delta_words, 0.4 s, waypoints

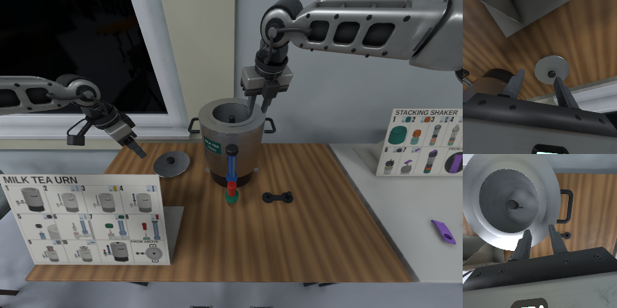R 76 230 418, -7 96 28, 97 -1 25, 34. L -312 348 367, 12 98 13, -78 1 62, 58. Base. Head 0 45. Camera 585, 0 71 71, 100 0 0

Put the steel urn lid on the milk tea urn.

R right 117 up 16 near 91 tipnear 7 ccw 25 tipright 3 L right 12 down 112 away 103 tipaway 8 ccw 23 tipright 3 B500500500 E500499
